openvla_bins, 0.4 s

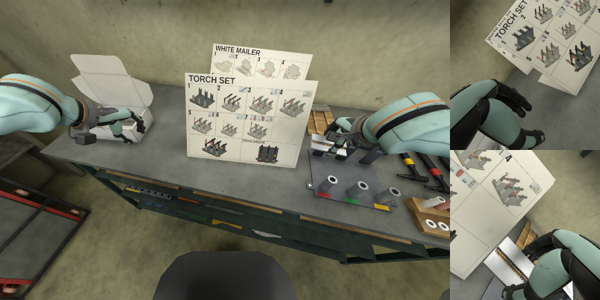R 290 -18 418, 3 56 83, 29 -80 53, 44, tips 13 9 105, 18 66 105, 3 66 105. L -261 -43 435, 3 57 82, -42 76 -50, 32, tips 13 -17 105, 18 -61 106, 3 -61 105. Base. Head 0 43. Camera 489, 0 -63 -78

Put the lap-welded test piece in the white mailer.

127 128 128 128 128 128 93 127 128 127 128 128 128 128 128 128 127 128 128 128 128 128 99 128 128 128 128 128 128 128 128 128 148 221 111 128 128
